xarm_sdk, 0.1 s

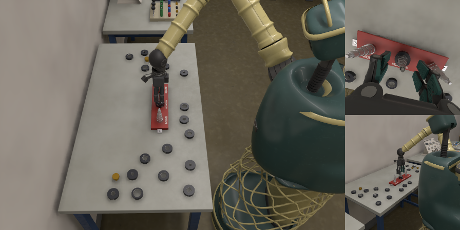R 654 -234 100, 1 1 -100, 9 -100 -1, 66. Base. Camera 509 769 1153, 5 -64 -77, -100 -8 1
arm.set_servo_cartesian([653.6, -233.7, 100.3, -179.7, -0.3, 5.4])
arm.set_gripper_position(502)
base.move(0.0, 0.0, 0.0)

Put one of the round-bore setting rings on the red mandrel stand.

arm.set_servo_cartesian([655.7, -209.0, 136.0, -179.7, -0.2, 5.4])
base.move(0.2, 0.0, 0.0)
